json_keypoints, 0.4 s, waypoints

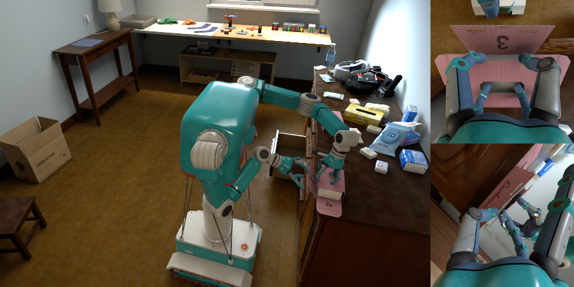R 398 18 68, 91 13 -40, 41 0 91, 18, tips 0 -17 123, 98 0 106, 0 15 123, -94 0 110. L 495 28 67, -16 0 -99, -69 72 11, 70, tips 0 43 123, 43 0 123, 0 -41 123, -40 0 123. Base. Camera 299 -1032 924, -24 78 -58, 96 29 0
{"right": {"points": [289.3, 2.9, 116.1, 390.3, 18.1, 50.1, 405.9, 17.9, 85.2], "thumb": [0.0, -16.7, 123.0], "index": [98.4, 0.0, 106.5], "middle": [0.0, 15.2, 123.2], "ring": [-94.4, 0.0, 109.8]}, "left": {"points": [513.9, 28.9, 185.6, 463.7, 60.9, 72.0, 525.8, -4.0, 62.2], "thumb": [0.0, 43.2, 123.3], "index": [43.3, 0.0, 123.2], "middle": [0.0, -40.6, 123.0], "ring": [-40.4, 0.0, 123.0]}, "base": [0.0, 0.0, 0.000]}

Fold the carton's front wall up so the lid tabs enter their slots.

{"right": {"points": [290.3, 2.6, 116.3, 391.2, 17.8, 50.2, 406.9, 17.7, 85.6], "index": [100.0, 0.0, 104.8], "middle": [0.0, 15.1, 123.2], "ring": [-93.9, 0.0, 109.5]}, "left": {"points": [513.9, 28.8, 185.9, 465.3, 59.3, 72.1, 524.4, -2.5, 62.8], "thumb": [0.0, 39.8, 123.3], "index": [40.7, 0.0, 123.4], "middle": [0.0, -40.2, 123.3], "ring": [-40.1, 0.0, 123.3]}}
